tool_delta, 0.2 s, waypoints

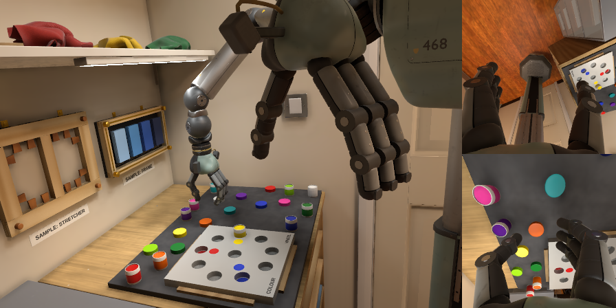R -111 396 945, 1 100 -1, 94 -1 -35, 58, tips 0 -39 145, 23 37 147, 0 37 147, -23 37 147. L 71 93 302, 0 100 0, -60 0 80, 126, tips 0 76 145, 23 -74 147, 0 -74 147, -23 -74 147. Base. Camera 1357, -3 27 96, 100 9 0

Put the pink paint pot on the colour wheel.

R556424502501500501501t500500500i500501500m500500499r500501500 L500500500500500500500 B500500500
